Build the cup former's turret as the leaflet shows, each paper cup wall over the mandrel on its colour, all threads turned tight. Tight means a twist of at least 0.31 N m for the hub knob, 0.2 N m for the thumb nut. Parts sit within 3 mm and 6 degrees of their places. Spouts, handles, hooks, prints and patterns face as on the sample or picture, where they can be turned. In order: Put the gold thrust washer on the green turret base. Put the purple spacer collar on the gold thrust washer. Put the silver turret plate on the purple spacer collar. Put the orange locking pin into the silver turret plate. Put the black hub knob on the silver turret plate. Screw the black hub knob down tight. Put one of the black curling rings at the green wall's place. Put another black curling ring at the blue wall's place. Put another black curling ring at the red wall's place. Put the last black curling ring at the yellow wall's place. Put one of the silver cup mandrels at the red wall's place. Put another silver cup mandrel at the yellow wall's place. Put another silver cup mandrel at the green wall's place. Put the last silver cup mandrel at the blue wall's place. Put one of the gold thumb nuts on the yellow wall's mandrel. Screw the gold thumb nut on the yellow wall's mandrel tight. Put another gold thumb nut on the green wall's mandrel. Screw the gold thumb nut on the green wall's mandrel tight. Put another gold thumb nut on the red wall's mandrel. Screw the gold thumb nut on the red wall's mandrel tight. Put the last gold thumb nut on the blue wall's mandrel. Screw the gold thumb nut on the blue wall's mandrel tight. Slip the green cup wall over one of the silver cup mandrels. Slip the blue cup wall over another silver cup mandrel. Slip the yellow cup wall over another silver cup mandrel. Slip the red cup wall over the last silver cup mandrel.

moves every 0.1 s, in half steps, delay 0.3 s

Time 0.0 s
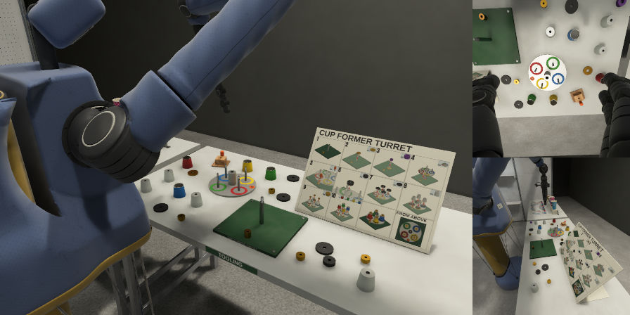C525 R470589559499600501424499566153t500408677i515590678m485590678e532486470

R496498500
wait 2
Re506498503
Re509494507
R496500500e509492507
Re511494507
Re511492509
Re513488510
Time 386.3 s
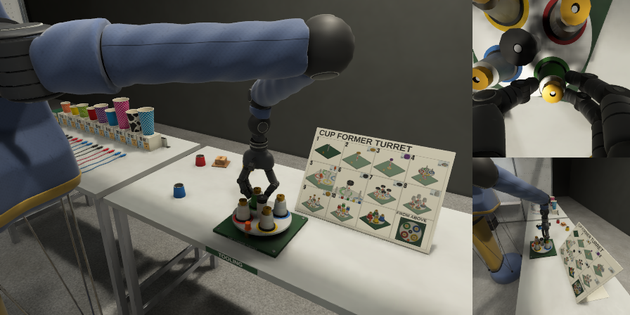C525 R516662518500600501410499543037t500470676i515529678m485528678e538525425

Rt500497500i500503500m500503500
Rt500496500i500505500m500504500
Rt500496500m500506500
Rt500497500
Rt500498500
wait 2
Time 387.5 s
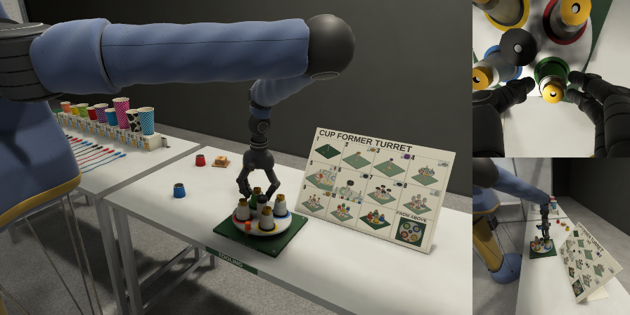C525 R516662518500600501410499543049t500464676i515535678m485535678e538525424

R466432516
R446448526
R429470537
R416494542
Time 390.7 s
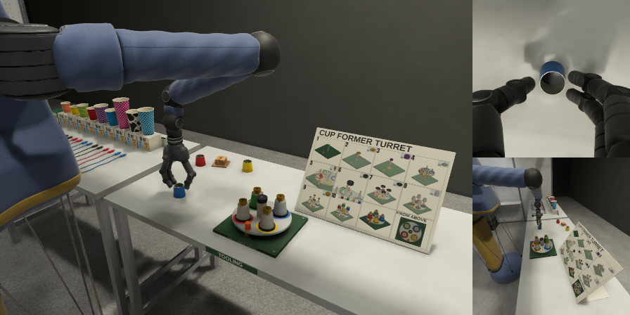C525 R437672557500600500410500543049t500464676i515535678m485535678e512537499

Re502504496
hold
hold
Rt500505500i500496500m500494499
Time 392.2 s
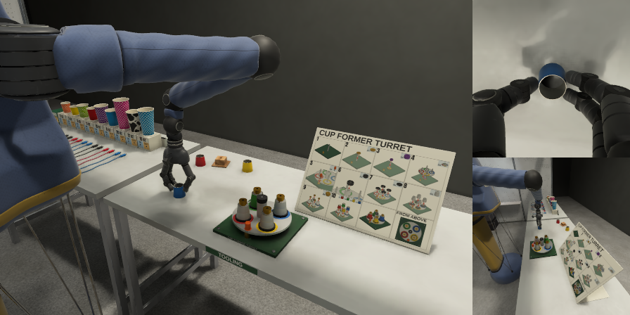C525 R437675557500600500410500543038t500469677i515530678m485529678e512540499

R550460470500510500500e537470444
R567458460500512500500e543466429
R578458455500514500500e549466415
R580460454498514500500m500498500
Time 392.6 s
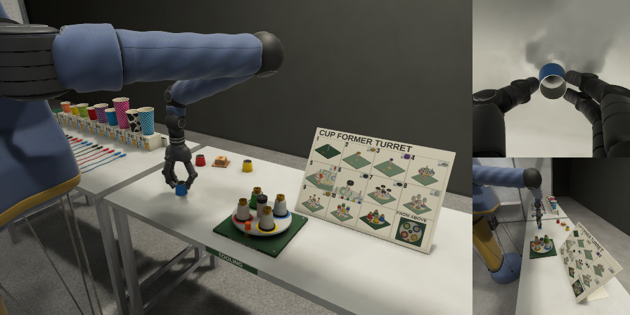C525 R441670555500600500410500545037t500470676i515530678m485529678e515537495

R582460454498514500500
R582462454498514500500
R585462452500514500500t500502500e534472404
R583462452500514500500
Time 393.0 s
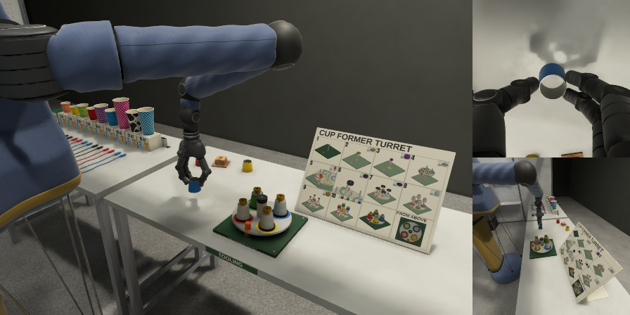C525 R457662546500600500415500553037t500470677i515530678m485529678e525529478

R583460452498516498500
R585462452498516498500m500498499
R584462454498514500500e518484407
R585462452500514500500e514480405
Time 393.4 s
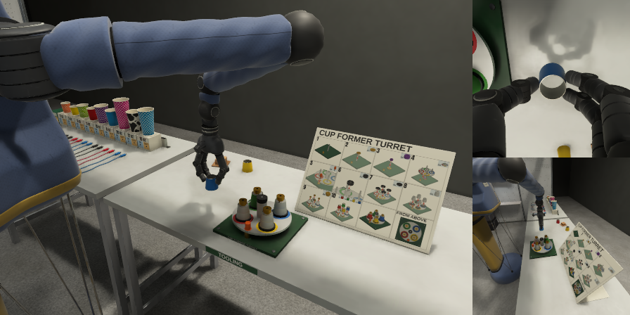C525 R475654536499600501421499561037t500470677i515530678m485529678e533523457

R583464452500514498500e509484412
R585466452498516498500e509490412
R585472452498516500500e504496420
R587478452498516500500e504498420
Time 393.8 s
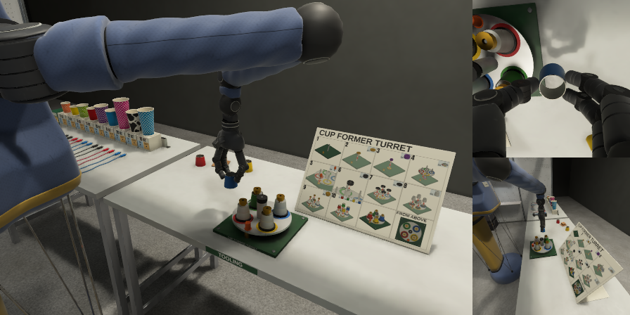C525 R494647526499600500428499570036t500471677i515530678m485528678e537520437

R587486450500516498500e499504427
R587488452500514498500m500499500e499504429
R578494453498514498500e498506439
R567496462498512498500
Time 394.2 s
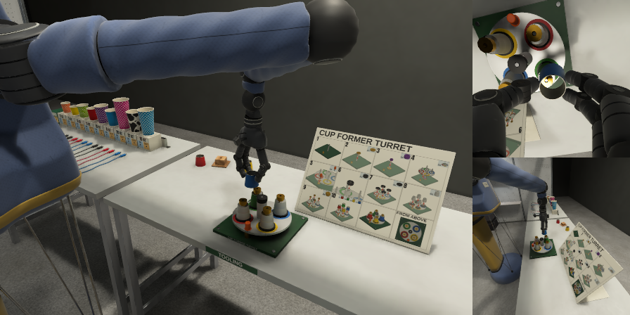C525 R513641516499600500437499578036t500471677i515530678m485528678e538518419

R546502473498508498500i500498500m500498500
R528502485500504498500
R511504491500502500500
R502500496500502498500t500502499
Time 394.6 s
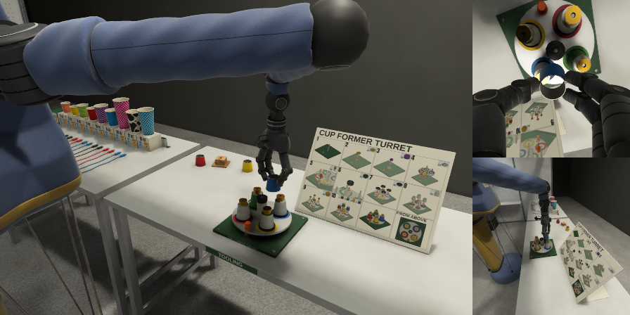C525 R530640506499600500445500584036t500471677i515530678m485528678e537518406

hold
hold
R496500501500500500500
R498508502500500502500
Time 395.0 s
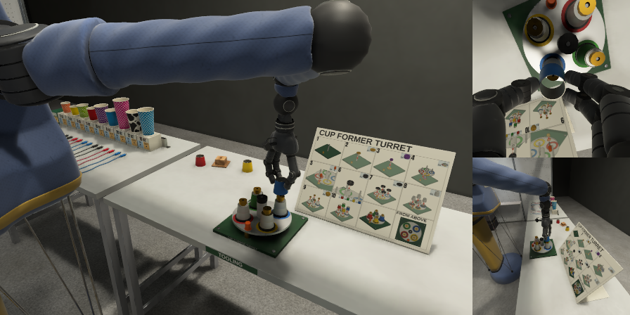C525 R535641504500600500447500585036t500471677i515529678m485528678e537519403

R500518502
R498526502
R496532500502500500500
R498536500
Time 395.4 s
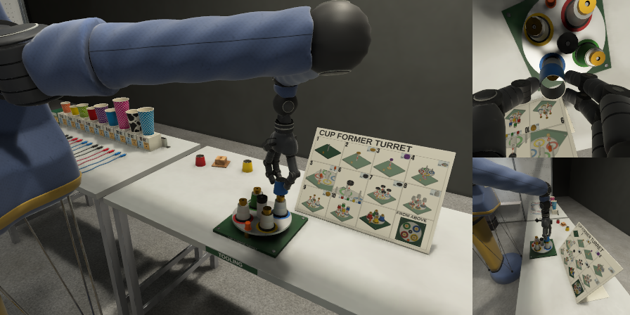C525 R535642504499600500447500585035t500471676i515529678m485528678e537520403

R498542498e503516510
R496548500500500500500e502516516
R496548501e502518514
R496542500e501526510
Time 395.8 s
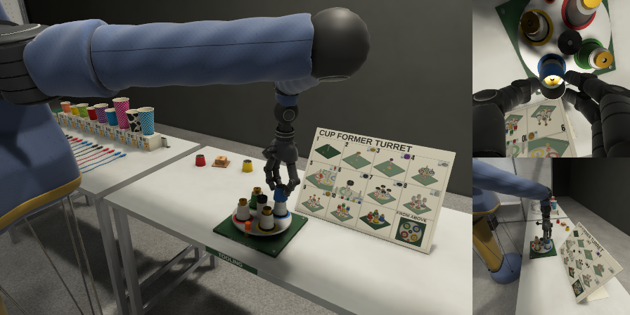C525 R535649504499600500447499585035t500471676i515529678m485528678e538523405

R498522500e502510502
R496512498
hold
R496498500
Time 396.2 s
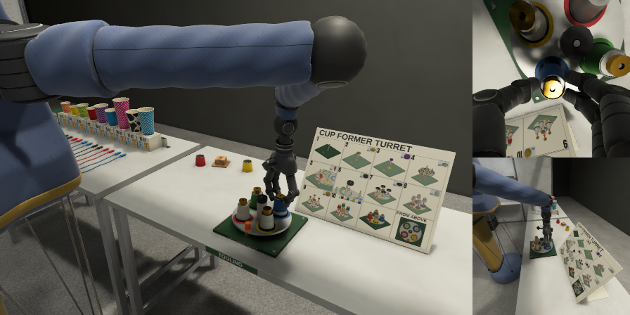C525 R535660505499600500447499585035t500471676i515529678m485528678e538526408

R498498500
Rm500498499
Rt500501500i500499500
Rm500499500
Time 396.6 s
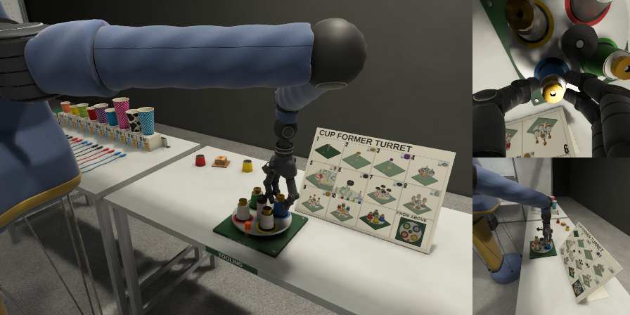C525 R535662504499600500447499585036t500471676i515529678m485528678e538527408

Rt500499500i500501500m500501500
Rt500498500i500502500m500502500
Rt500496500i500504500m500504500
Rt500496500i500505500m500505500
Rt500495500m500505500
Rt500497500
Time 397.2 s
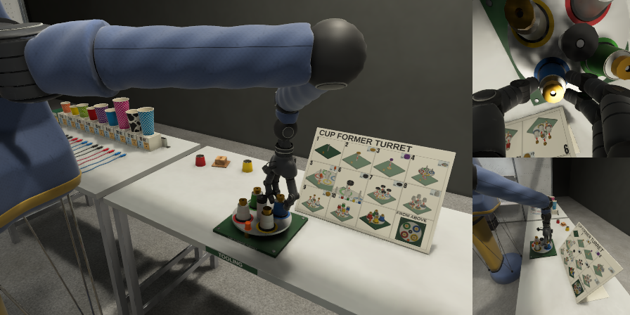C525 R535662504499600500447499585039t500469677i515530678m485530678e538527408

hold
hold
hold
hold
R496494500
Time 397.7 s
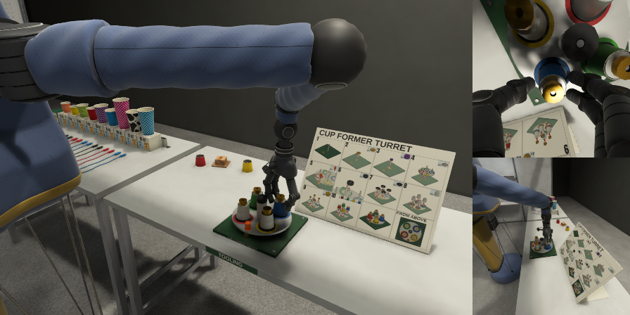C525 R535662504499600500447499585049t500464677i515535679m485535678e538527408

R496484500
R498470500
R498450504
R495436509
R491432525
R486438545e502474534
